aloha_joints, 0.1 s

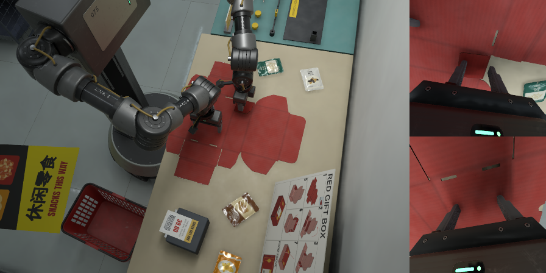R joints 78 7 -109 88 -69 -12 70, 468 -67 15, 0 0 -100, -98 -19 0, 85. L joints 81 6 -110 72 -67 -2 -12, 546 83 33, 0 0 -100, -19 98 0, 49. Torso joints 814. Base. Camera 838 -539 1288, -26 31 -91, 88 47 -9
[1.409, 0.107, -1.918, 1.261, -1.176, -0.044, -0.211, 0.45, 1.353, 0.127, -1.910, 1.541, -1.203, -0.206, 1.227, 0.77, 0.814, 0.000, 0.000, 0.000]

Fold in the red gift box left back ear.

[1.394, 0.094, -1.928, 1.225, -1.162, -0.041, -0.232, 0.45, 1.337, 0.123, -1.919, 1.521, -1.188, -0.212, 1.211, 0.77, 0.813, 0.000, 0.000, 0.000]
